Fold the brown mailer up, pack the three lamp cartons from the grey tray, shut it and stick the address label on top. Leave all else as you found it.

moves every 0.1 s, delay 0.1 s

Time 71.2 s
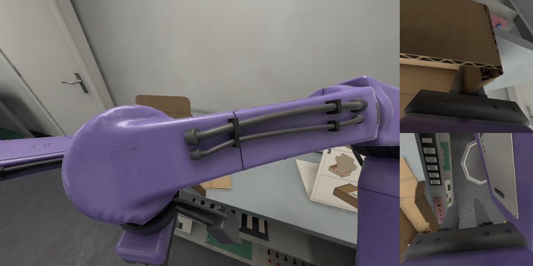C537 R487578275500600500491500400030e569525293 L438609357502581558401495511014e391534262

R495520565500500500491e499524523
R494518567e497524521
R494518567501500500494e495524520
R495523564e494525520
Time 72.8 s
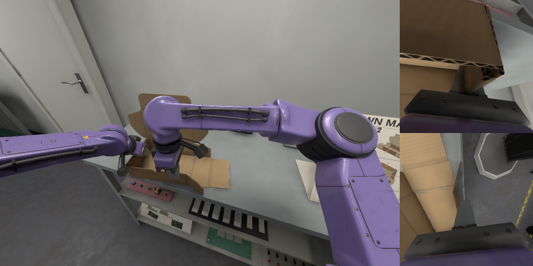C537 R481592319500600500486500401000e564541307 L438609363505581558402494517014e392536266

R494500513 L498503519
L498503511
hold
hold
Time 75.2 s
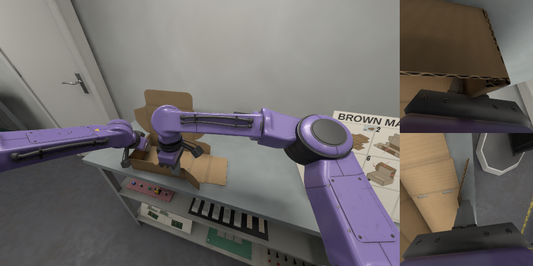C537 R479602329500600500478500402000e561547311 L438611371503583556403489522018e395538273

R497500490 L499504503502499497500
L500500503502500496500
R499500498 L500499503502500497508
hold
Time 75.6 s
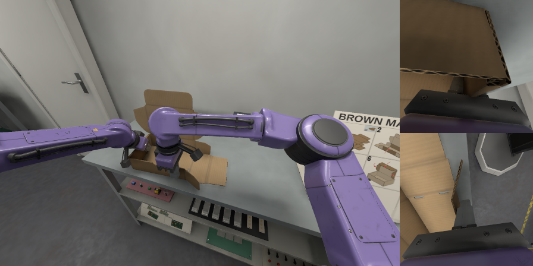C537 R479602325500600500478500402000e562547310 L438610371506583556403492521017e395538272

L499501502501500499508
L499501501501500500500
L499501501501500500508
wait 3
R505505488 L499501501501500500490
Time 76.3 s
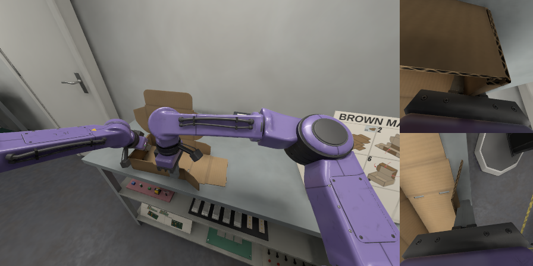C537 R479602325500600500478500402000e562547310 L438610371507582556402494521016e394538271

R511510477
R522514474 L498501501501500502493
R533514479e535503498 L498502501502500503493
R539513490e540507498 L498501501502500503493
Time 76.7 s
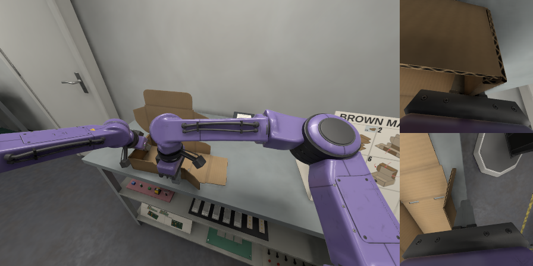C537 R482604320500600500478500402000e565546309 L439610371509582556402496521014e393539271

R541511501e541510498
R537507516
R530504528
R520502537
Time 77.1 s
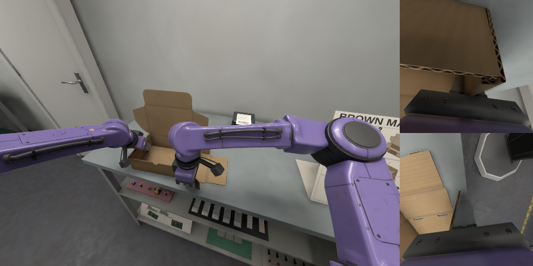C537 R494608319500600500478500402000e578548309 L438610371509582556402496522014e393539271

R510501542e502511504 L499502502
R497501542
R485500540
R473500531
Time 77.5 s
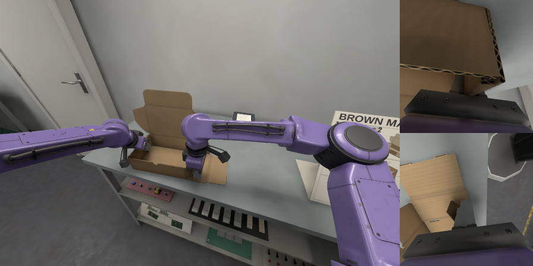C537 R498608331500600499478500402000e580551309 L438610371509582556402496521014e393539271

R469500523501500501510
R489500516502500505500e497509504
R517500514503500510527e533515499
R540501513504500515500e562521493
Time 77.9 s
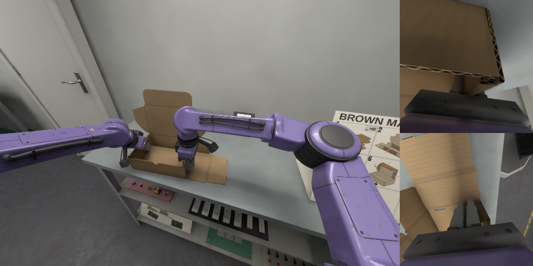C537 R491608340499600500479500402010e571552312 L439610371509582556402497521014e393539271

R551501514504500518540e574524485
R553501515505500521540e577530477
R551501518505500524537e575535470
R545500525506500525500e562536470
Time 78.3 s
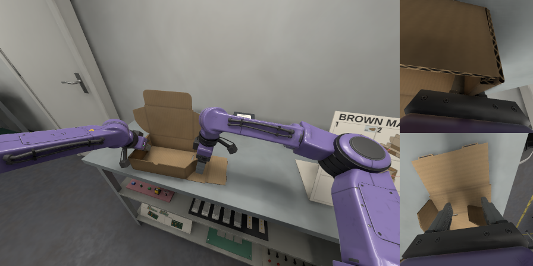C537 R504609344481598504479500402067e592560308 L438610371510582556402497522014e393539271

R535500531505500523500
R516500528504500516500
R497501520
R482500512
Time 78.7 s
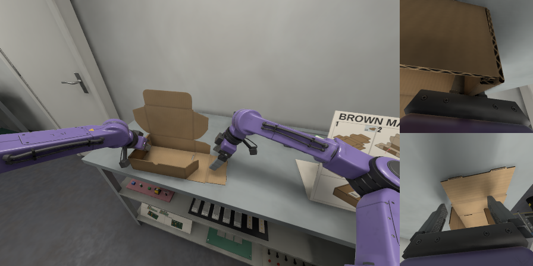C537 R516608353457590509479500402094e608570300 L438610371510582556402497522014e392539271

R476500506500500500485
R479501495499500495500
R484502483498500489474
R488502474497500485500e480483510
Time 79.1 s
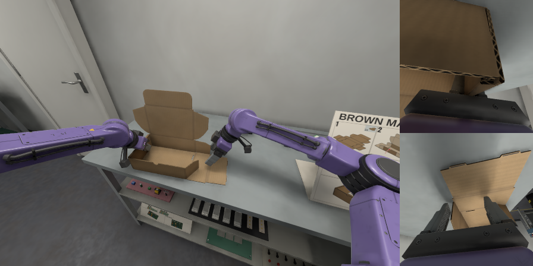C537 R510608355456589509479500402079e604569303 L439610371510582556402496522014e393539271

R487503472496500482491e474481512
R484503479495500480500
R480502487495500478495
R475502496495500479500
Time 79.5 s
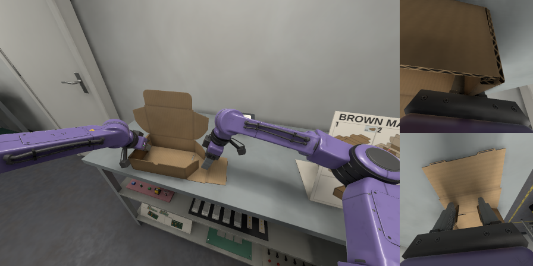C537 R506609347472596506479500402054e597564307 L439610371510582556402497522014e393539271

R472501502496500481500
R471501505497500485500
R470500507498500489506e449492508
R469500507e454498507
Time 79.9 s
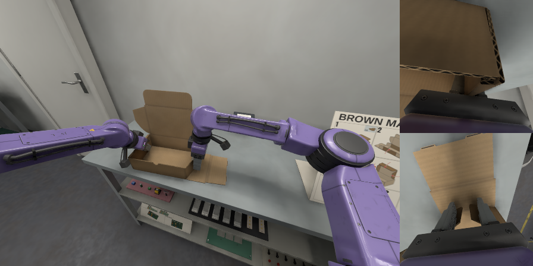C537 R498610346494600501479500402049e579556312 L439610371509582556402496522014e393539271

R468500508499500497539e461501504
R468500508e463502503
R469501507e466503502
R477501505e476503501
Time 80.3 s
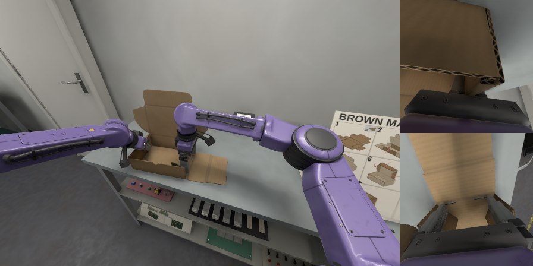C537 R488609349500600500479499402094e565555313 L438610371509582556402496522014e393539271

R487501503501500500500
R495500501
hold
hold
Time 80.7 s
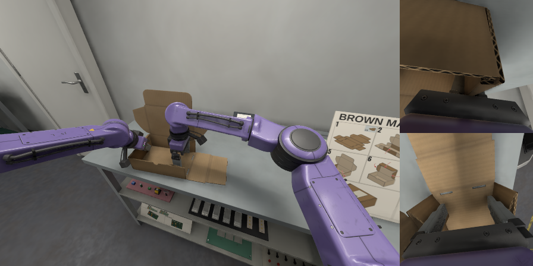C537 R482610350500600500479500402094e558556313 L438610371509582556402496522014e393539271

hold
hold
R501500501500500500490
R503498500500500500490
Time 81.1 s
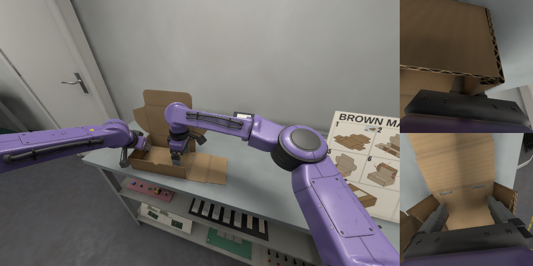C537 R482610350500600500479500402094e558556313 L438610371509582556402496522014e393539271

R506495499500500500490
R508493499500500500490
R510489498500500500490
R511473498499500500490
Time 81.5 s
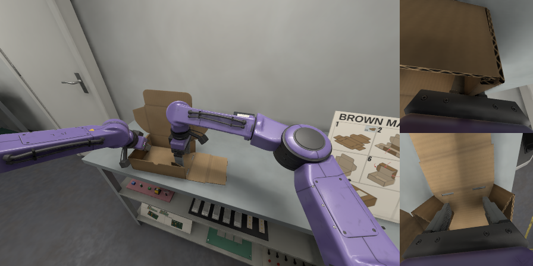C537 R484608350500600501478500402072e560555313 L438610371509582556402496522014e393539271

R514454497499501500490e510479491
R518442495499508503490e516474488
R522443493499517506460e524473486
R526455492498528509460e535477485
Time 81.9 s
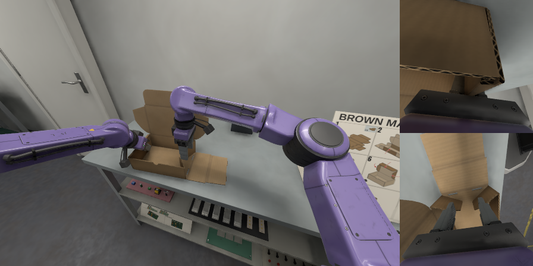C537 R489595348499600500474500403039e563550311 L439610371510582556402496522014e393539271

R528470493497536511476e542482485
R527482493496541513500e547488485
R527490493495543514500e548492483
R526494493495543514500e548495481
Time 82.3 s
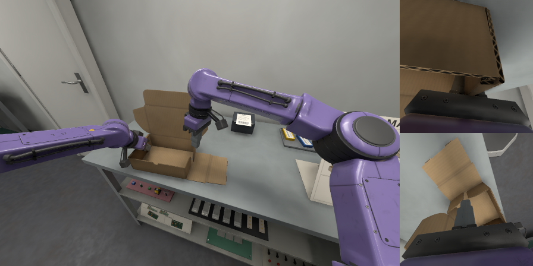C537 R497585346486599500440492420000e576543306 L439610371510582556402496522014e393539271

R526496494495543514500e547498479
R526498494496543514500e546499477
R527499495496543515500e546502475 L498502501501499503500
R528500494496542516500e547505472 L498502501501499500500
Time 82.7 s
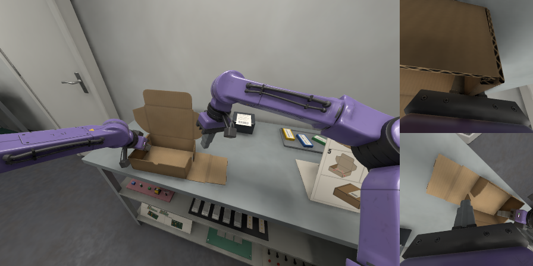C537 R505583344472596506412478457000e591542300 L439610371510582556402496522014e393539271

R531503494496541517500e549510469 L497502502500499497500
R536508494497540520500e555520464 L497502502499499494500
R540514493498536523500 L496502502499500492500
R545524492501528527500 L497502502498500490500
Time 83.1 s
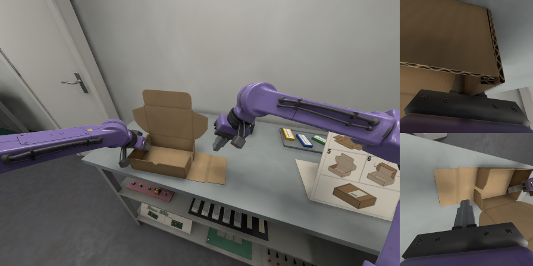C537 R516585343460590519409459500000e607544290 L438610371512582556402500521013e392540271

R548532490504518530500 L497502501498500490500
R549537489507510531500 L498503501498500489500
R547538489508505530500 L498503501498500490500
R534528491507503521500
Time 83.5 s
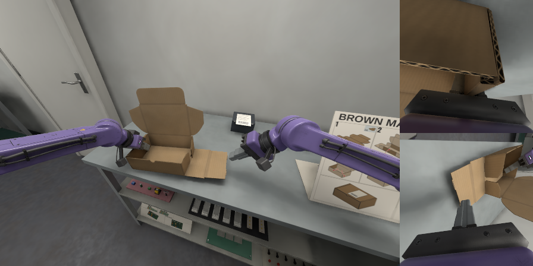C537 R531594340438572532429431515000e628564272 L437610371521582554403512521013e388544270

R519516495 L498503501
hold
hold
hold
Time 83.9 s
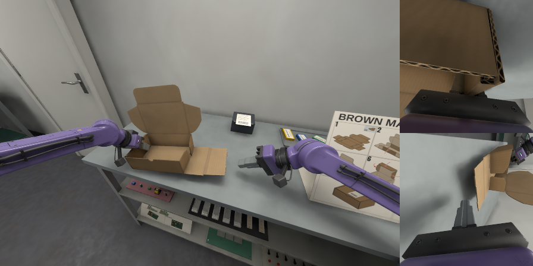C537 R538600338429560537440421513000e634579258 L437610371525581553404516521013e386546269

hold
R496509503500500502500
R491517506501500505500
R488524508501500507500
R486525508502500507500
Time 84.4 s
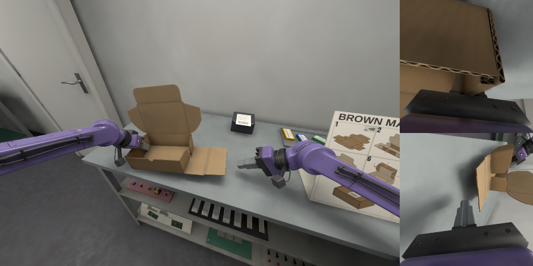C537 R537602338428559537441420513000e634579258 L437610371525581553404516521013e387546269

R482521508501500506500
R478516508501500505500
R474509508
R472503508
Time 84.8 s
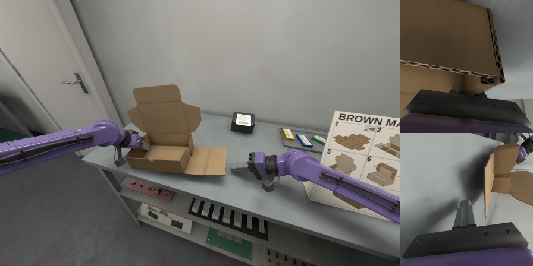C537 R531609341424553537447416512000e633578261 L437610371525581553403516521013e386546269

R475493508501501500500
R479484507501502500500
R483476507502502500500 L499503501501500503500
R485474507502503500530 L500502501502500508500
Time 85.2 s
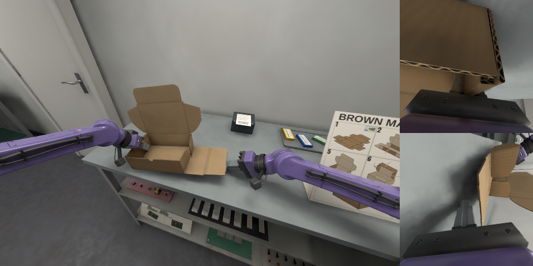C537 R524608343424552538448415512000e630573269 L437610371525581553404516521013e387546269

R483478508502502501500 L501502501503500511500
R480484510502502502531 L501502501504500513500e514485504
R477490510502502503500 L502502500504500514500
R476494511502502503510e487487521 L502502500504501514500
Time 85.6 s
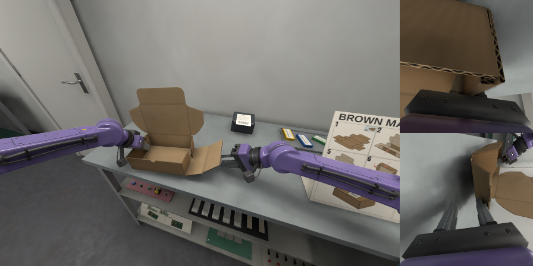C537 R518601346424551541449415511049e628568274 L437610371517582555402507520013e390542270

R475496511e486487522 L501502500503501510500
R475498510501502501507
R474500509
R474499509501502499500
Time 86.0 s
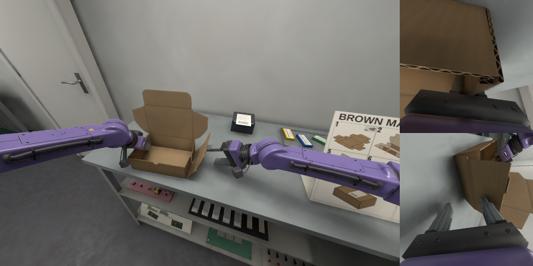C537 R511599349424548543451413511066e623563281 L438610371510582556402497521014e393539271

R475498509501503498500
R475496510502503496504
R476495510502504495500
R476494509502504495500
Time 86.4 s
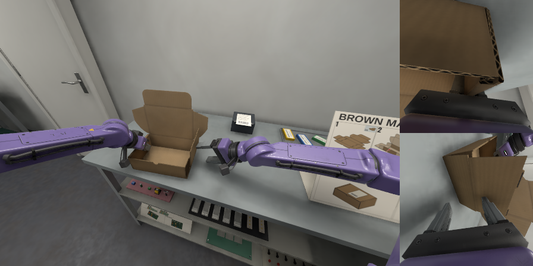C537 R502599351426549546450414511070e617557288 L438610371509582556402497521014e393539271

R476495509502505494500
R476495509502505492500
R476496509502505490500
R477497509502506489497
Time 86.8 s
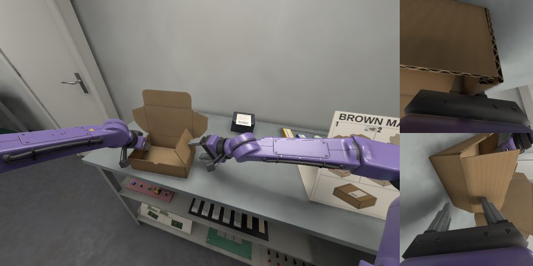C537 R495597354432553550444418512069e608551294 L438610371509582556402497521014e393539271

R482502508501505487500
R489507507500505484500
R495510505500504483500e470482507
R497512504500504482497e471484506
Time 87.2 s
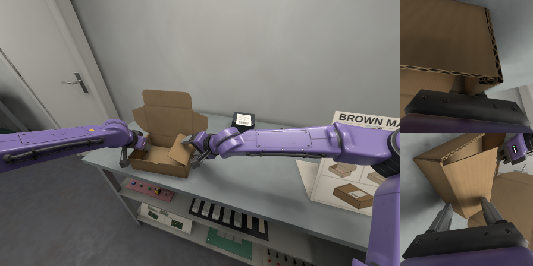C537 R489597357443561555435426514066e598544298 L438610371509582556402497521014e393539271

R498513504500503482500
R498514505500503482497
R499515505501503482500
R499516505501503483497
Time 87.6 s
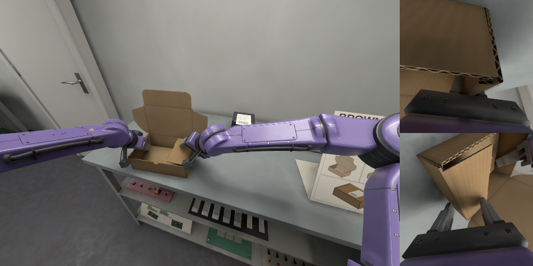C537 R488600358458571557422440517061e588539299 L438610371509582556402497521014e393539271

R499516505501503483500
R499516505501503483497 L501502501
R500513504501503484500
R500512504500502485496
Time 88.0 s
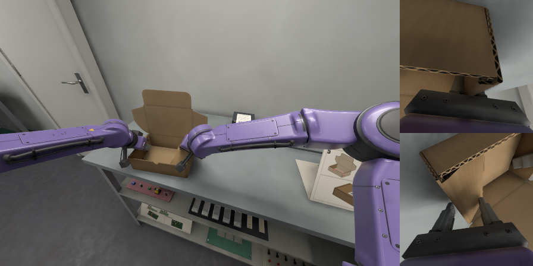C537 R488604359474576559412456519056e578535300 L438610371509582557402496520014e393539271

R501510503499501486500e477499503
R501510504499500486497e478501504
R501509503499500486500
R501508503499500487497
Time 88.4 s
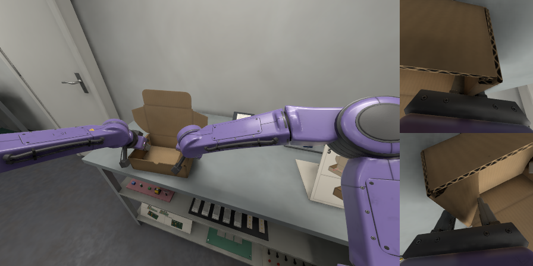C537 R489606359488579560406471520050e570533301 L438610371509582556402497520014e393539271

R502507502498500487500
R502506502498500487496
R503506501497500487500
R503505501497500487497
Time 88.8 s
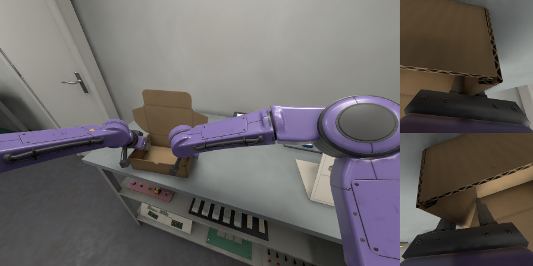C537 R489608360501581559403486521044e563533301 L438610371509582557402496520014e393539271

R504504500497500487500
R503504500497500487500e482504502
R503503500
R503502500498500494490
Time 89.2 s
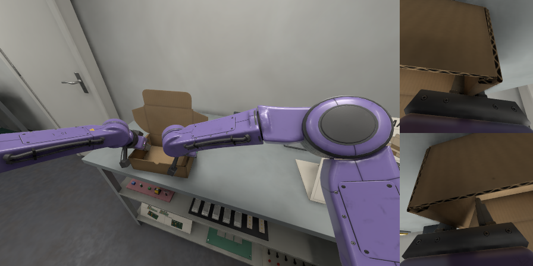C537 R490609360512582556402500521042e556533300 L438610371509582556402497521014e393539271

R504501500499500497490
R505501500499500497490 L501502501501501504522
R507500499499501497490
R509501499498501496490 L500503501501500503500
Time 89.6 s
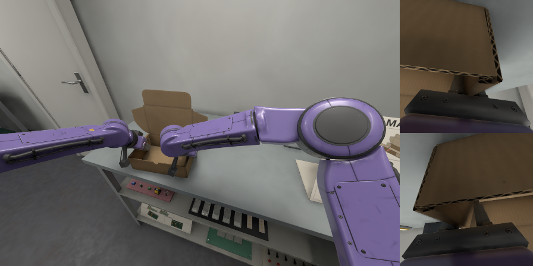C537 R491609360515581556402504520031e556533301 L438610371509582556402496521031e393539271

R509502500498501496490
R509502499498501496490
R508503500498501495490
R506503500498501495490
